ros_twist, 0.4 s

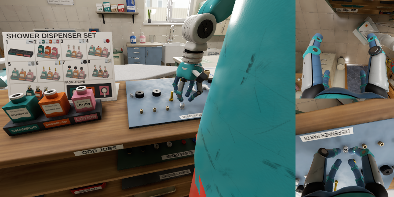R 206 -467 63, 1 -1 -100, 98 -19 1, 30, tips 0 -22 123, 21 0 123, 0 21 123, -21 0 123. L 436 285 323, 0 0 -100, 0 -100 0, 126, tips 0 73 123, 73 0 123, 0 -73 123, -73 0 123. Base. Head -58 31. Camera 124 -77 279, 45 -73 -52, -85 -53 0

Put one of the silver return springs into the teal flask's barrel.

right_twist: {linear: {x: 0.005, y: 0.003, z: -0.048}, angular: {x: 0.00, y: 0.00, z: 0.00}}
right_gripper: {position: 0.030}
right_thumb: {thumb_x: 0.000, thumb_y: 0.000, thumb_z: 0.000}
right_index: {index_x: 0.000, index_y: 0.000, index_z: 0.000}
right_middle: {middle_x: 0.000, middle_y: 0.000, middle_z: 0.000}
right_ring: {ring_x: 0.000, ring_y: 0.000, ring_z: 0.000}
left_twist: {linear: {x: 0.000, y: 0.000, z: 0.000}, angular: {x: 0.00, y: 0.00, z: 0.00}}
left_gripper: {position: 0.126}
left_thumb: {thumb_x: 0.000, thumb_y: 0.000, thumb_z: 0.000}
left_index: {index_x: 0.000, index_y: 0.000, index_z: 0.000}
left_middle: {middle_x: 0.000, middle_y: 0.000, middle_z: 0.000}
left_ring: {ring_x: 0.000, ring_y: 0.000, ring_z: 0.000}
cmd_vel: {linear: {x: 0.000, y: 0.000}, angular: {z: 0.000}}
head: {pan: 0.00, tilt: 0.00}
